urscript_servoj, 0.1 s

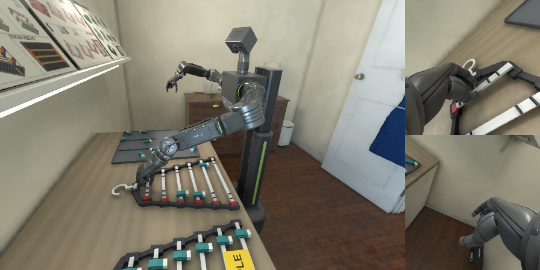R joints 144 93 -129 124 70 -79 47, 441 -402 223, 0 0 -100, 96 -26 0, 36, tips 13 6 105, 12 72 106, 5 36 62, -8 34 56, -18 33 50. L joints 95 66 -120 82 80 -29 28, 584 430 33, 1 -4 -100, -100 -4 -1, 9, tips 12 -28 105, 21 -49 106, 5 -49 106, -8 -34 53, -18 -33 48. Torso joints 690. Base. Camera 500 1042 523, -19 -89 -42, -98 20 4
servoj([2.5188, 1.6218, -2.2470, 2.1653, 1.2150, -1.3718, 0.8287]) # right
rq_move(142) # right
set_thumb([0.013, 0.006, 0.105]) # right
set_index([0.012, 0.072, 0.106]) # right
set_middle([0.005, 0.036, 0.062]) # right
set_ring([-0.008, 0.034, 0.056]) # right
set_little([-0.018, 0.033, 0.050]) # right
servoj([1.6560, 1.1563, -2.0942, 1.4271, 1.3921, -0.5039, 0.4943]) # left
rq_move(227) # left
set_thumb([0.012, -0.028, 0.105]) # left
set_index([0.021, -0.049, 0.106]) # left
set_middle([0.005, -0.049, 0.106]) # left
set_ring([-0.008, -0.034, 0.053]) # left
set_little([-0.018, -0.033, 0.048]) # left
set_torso([0.690])
set_base([0.000, 0.000, 0.0000])

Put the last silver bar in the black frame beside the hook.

rq_move(141) # right
set_little([-0.018, 0.033, 0.049]) # right
servoj([1.6503, 1.1552, -2.0952, 1.4238, 1.3819, -0.4962, 0.4998]) # left
rq_move(255) # left
set_thumb([0.013, -0.034, 0.104]) # left
set_index([0.020, -0.047, 0.105]) # left
set_middle([0.005, -0.047, 0.105]) # left
set_base([0.000, 0.000, -0.0001])
